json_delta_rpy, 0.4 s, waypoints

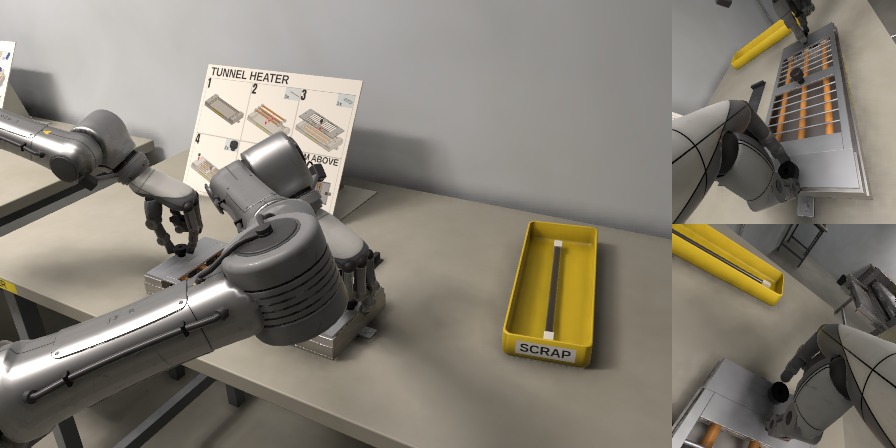R 617 -421 52, 0 1 -100, -15 -99 -1, 27, tips 14 21 134, 16 80 136, 7 47 80, -11 43 71. L 641 -67 54, 1 0 -100, -42 91 0, 8, tips 16 -33 134, 16 -67 136, 7 -47 79, -11 -44 70. Base. Camera -97 -836 605, 76 46 -46, 49 -87 -6

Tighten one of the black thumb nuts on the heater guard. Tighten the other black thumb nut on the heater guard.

{"right": {"position": {"x": 0.5, "y": 0.9, "z": 0.1}, "thumb": {"thumb_x": 0.2, "thumb_y": -0.6, "thumb_z": -0.4}, "index": {"index_x": -0.1, "index_y": -0.6, "index_z": -0.2}, "middle": {"middle_x": -0.1, "middle_y": 0.1, "middle_z": 0.2}, "ring": {"ring_x": 0.0, "ring_y": 0.0, "ring_z": 0.1}}, "left": {"position": {"x": 0.3, "y": 0.7, "z": 0.3}, "rotation": {"roll": -0.4, "pitch": 0.2, "yaw": -12.8}, "grip": 0.00, "thumb": {"thumb_x": 7.1, "thumb_y": -50.8, "thumb_z": -30.1}, "index": {"index_x": 13.3, "index_y": 54.5, "index_z": -39.4}, "middle": {"middle_x": 0.1, "middle_y": -0.1, "middle_z": -5.1}, "ring": {"ring_x": 0.0, "ring_y": 0.0, "ring_z": -4.0}}, "base": {"forward": 0.0, "left": 0.2, "turn_left": 0.1}}
